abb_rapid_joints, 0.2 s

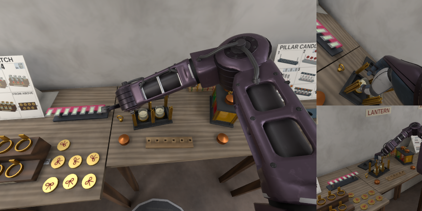R joints 102 0 -116 101 53 -65 103, 478 136 150, 5 2 -100, 97 24 6, 15, tips 13 20 105, 13 59 106, 5 36 62, -8 34 55, -18 33 49. Torso joints 674. Base. Head 4 50. Camera 128 5 591, 64 4 -76, 7 -100 0
MoveAbsJ [102.1,0.4,-115.6,101.4,52.9,-65.0,103.2], vmax, fine, tool0;
g_MoveTo 15.2;
Set_thumb [12.6,20.0,104.7];
Set_index [12.8,59.1,105.5];
Set_middle [5.3,36.4,61.5];
Set_ring [-8.4,33.8,55.2];
Set_little [-18.3,33.0,48.9];
Set_torso [673.7];
Set_base [0.0,0.0,0.0];
Set_head [4.0,49.8];

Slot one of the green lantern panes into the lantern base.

MoveAbsJ [103.7,0.9,-114.1,101.8,55.1,-65.4,101.6], vmax, fine, tool0;
g_MoveTo 15.1;
Set_thumb [12.4,19.8,104.7];
Set_index [12.7,59.7,105.4];
Set_middle [5.2,36.6,61.6];
Set_ring [-8.3,34.0,54.5];
Set_little [-18.2,33.0,49.3];
